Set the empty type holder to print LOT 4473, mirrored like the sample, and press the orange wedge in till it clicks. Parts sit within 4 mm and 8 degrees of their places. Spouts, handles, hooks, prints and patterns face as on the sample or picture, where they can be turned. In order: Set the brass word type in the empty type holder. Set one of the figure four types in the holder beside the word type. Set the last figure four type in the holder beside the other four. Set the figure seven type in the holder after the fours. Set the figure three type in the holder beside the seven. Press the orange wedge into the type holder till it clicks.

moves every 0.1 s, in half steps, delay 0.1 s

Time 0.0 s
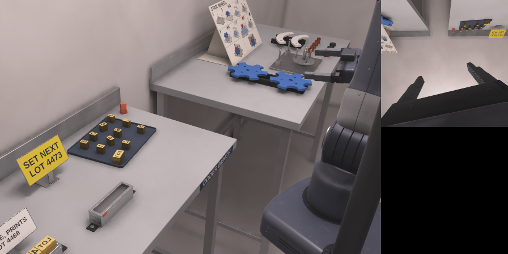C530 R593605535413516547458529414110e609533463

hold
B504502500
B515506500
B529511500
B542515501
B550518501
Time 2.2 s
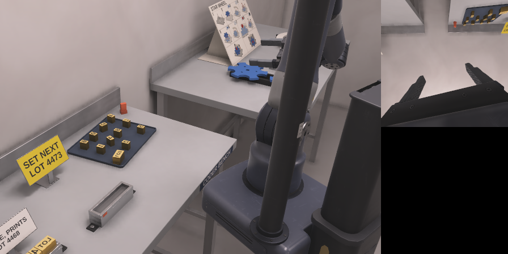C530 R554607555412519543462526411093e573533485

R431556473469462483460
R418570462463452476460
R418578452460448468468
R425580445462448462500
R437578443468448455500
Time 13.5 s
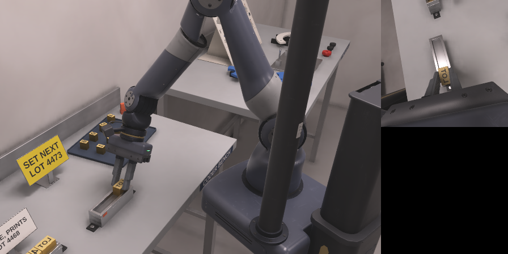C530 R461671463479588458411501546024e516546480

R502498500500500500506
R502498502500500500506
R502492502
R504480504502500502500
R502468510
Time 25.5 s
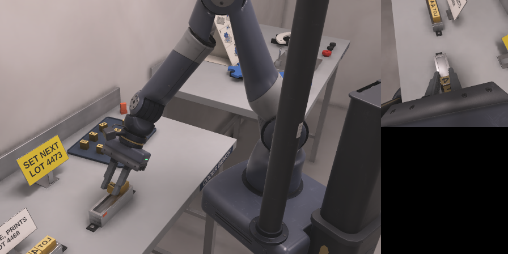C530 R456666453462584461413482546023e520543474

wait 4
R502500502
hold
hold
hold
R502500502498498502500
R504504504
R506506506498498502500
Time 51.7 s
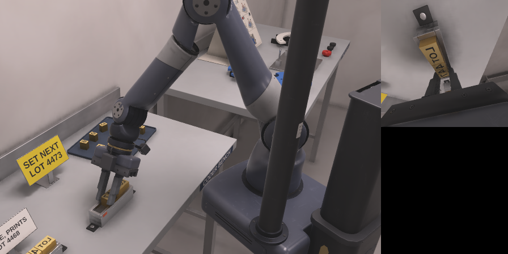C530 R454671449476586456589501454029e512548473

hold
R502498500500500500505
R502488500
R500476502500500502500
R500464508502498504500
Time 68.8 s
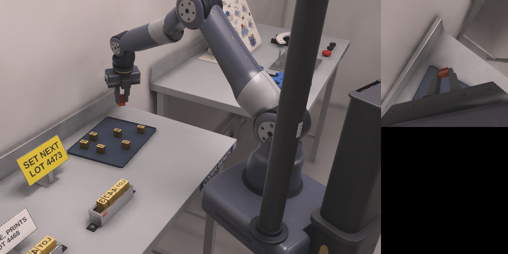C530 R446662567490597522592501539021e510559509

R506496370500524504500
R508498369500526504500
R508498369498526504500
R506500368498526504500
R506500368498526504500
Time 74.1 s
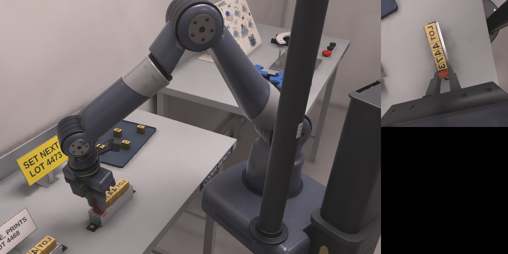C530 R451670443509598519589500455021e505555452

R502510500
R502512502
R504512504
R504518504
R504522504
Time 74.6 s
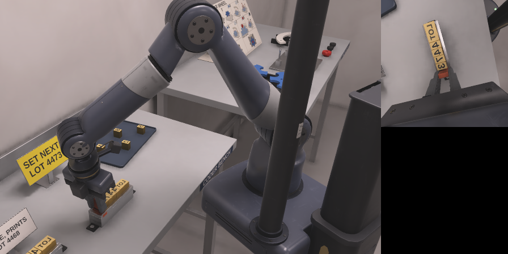C530 R451671442509598519589501455021e504556451

hold
hold
R504516504
R504508504
R504502502
R502496502
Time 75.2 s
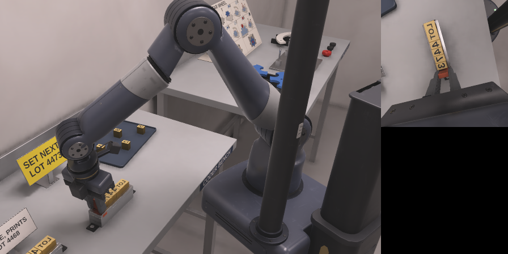C530 R451671442509598519589500455021e505556451

R502494502
hold
hold
R502498502500500500500
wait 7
R502498500500500500510
R502498500500500500507
hold
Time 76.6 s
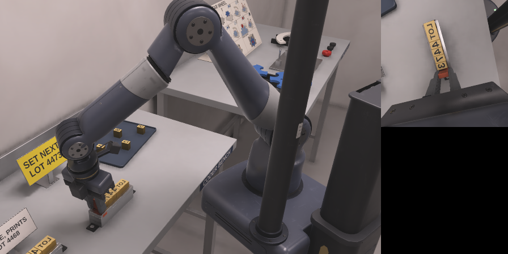C530 R451671442510598519589500455028e505556451

R500500502
R500498502500500500517
R502490502
R504478500
R504462500498502502500
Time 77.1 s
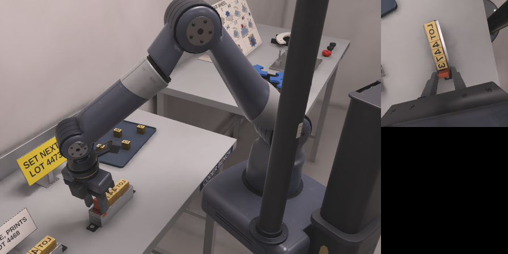C530 R451670442510598519589500455044e506555452

R504448502496500504500
R512440505493500514500
R522436507487498525500
R534432508480498537500
R538438508474496543500
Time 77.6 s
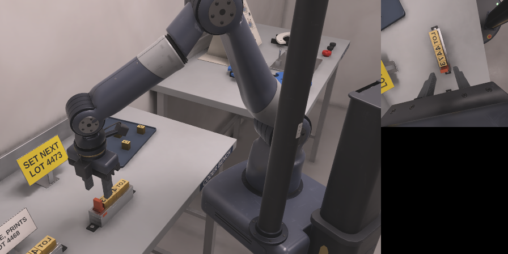C530 R454655443496599512589509455045e524542459

R539448510474496545500
R535458510476498543500
R526476507481498533500
R518488505487498521500
R508496504494498510500
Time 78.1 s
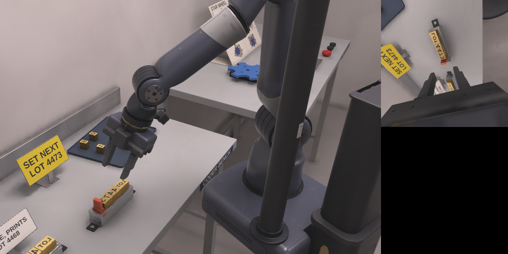C530 R463644445460591491582531453045e548533467

hold
R502500500500500500500
hold
hold
hold
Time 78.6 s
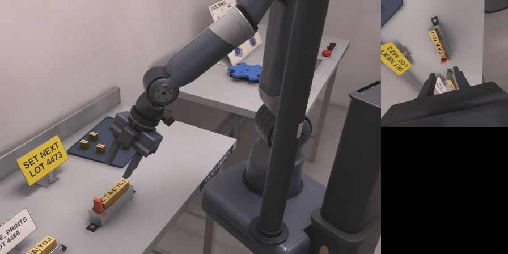C530 R463644446457590489582533452045e549533468

hold
hold
hold
hold
hold
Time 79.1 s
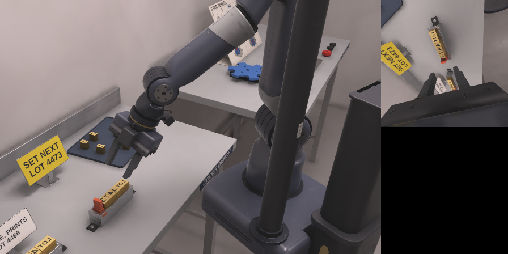C530 R463644446458590489582533452045e548533468

done
